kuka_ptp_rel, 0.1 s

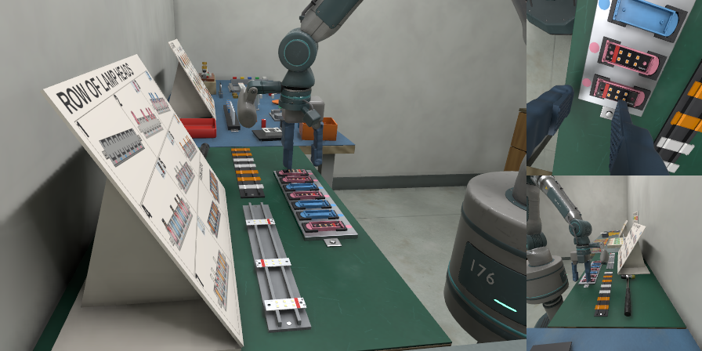R joints 43 29 111 -12 38 72, 383 -376 30, -5 -13 -99, 96 -27 -2, 49. Torso joints 76. Base. Camera 783 357 310, -39 -85 -35, -91 40 2

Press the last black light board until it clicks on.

PTP_REL {A1 0.29, A2 0.09, A3 -0.15, A4 0.04, A5 0.01, A6 -0.32}
